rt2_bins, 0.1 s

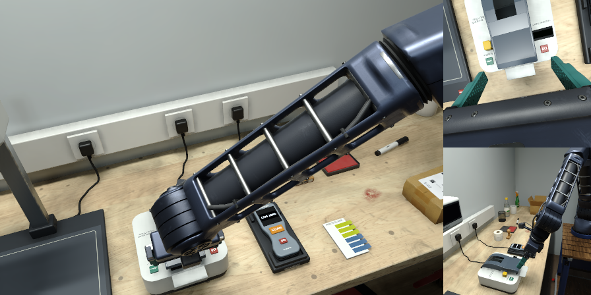R 502 598 151, 44 0 -90, -1 -100 0, 110. Camera 44 634 756, 76 -21 -62, -31 -95 -6

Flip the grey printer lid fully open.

0 128 128 127 128 128 128 0
